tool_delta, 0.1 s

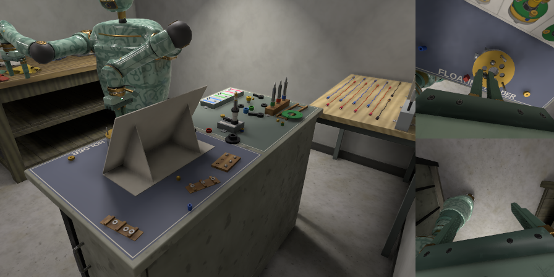R -954 354 1372, 0 100 0, -91 0 41, 110. L -358 466 1043, 1 100 0, -49 1 -87, 10. Base. Camera 578, 0 46 89, 100 0 0

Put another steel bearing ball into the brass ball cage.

R500500500 L500500519500500500490 B500500500
